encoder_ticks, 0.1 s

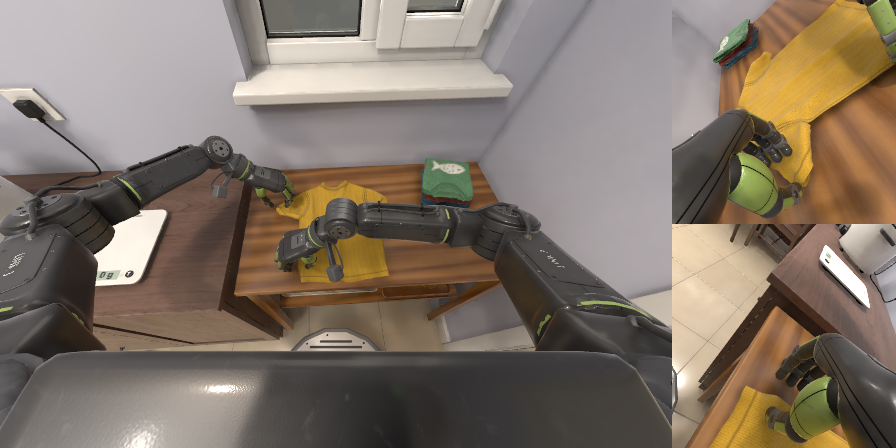R joints 58 19 -88 105 64 -51 -11, 322 99 32, 1 3 -100, -7 100 3, 32, tips 15 23 124, 21 70 125, 4 70 125, -12 71 122, -27 73 109. L joints 66 41 -82 71 114 -58 -71, 524 176 37, 1 -5 -100, -8 100 -5, 31, tips 15 -24 124, 21 -70 125, 4 -70 125, -13 -70 122, -28 -73 109. Torso joints 423. Base. Head 0 57. Camera 93 2 598, 54 0 -84, 0 -100 0
2705,2259,1049,3237,2782,1464,1921,32,15,23,124,21,70,125,4,70,125,-12,71,122,-27,73,109,2797,2518,1118,2852,3340,1390,1237,31,15,-24,124,21,-70,125,4,-70,125,-13,-70,122,-28,-73,109,423,0,0,2048,2049,2701

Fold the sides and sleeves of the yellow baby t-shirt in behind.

2702,2254,1044,3226,2785,1465,1910,32,15,22,124,22,70,125,4,70,125,-12,71,122,-27,73,109,2786,2513,1124,2840,3345,1391,1222,31,15,-24,124,21,-70,125,4,-70,125,-13,-70,122,-28,-74,109,423,0,0,2048,2049,2701
